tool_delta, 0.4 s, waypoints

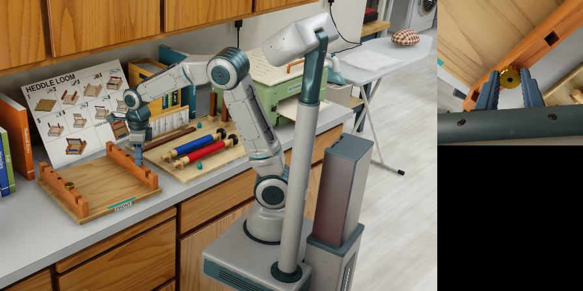R -221 925 1603, 0 100 0, -4 0 100, 26. Base. Camera 1017, 2 47 88, 100 -5 0

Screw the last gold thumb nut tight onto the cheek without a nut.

R500500501500500561490 B500500500
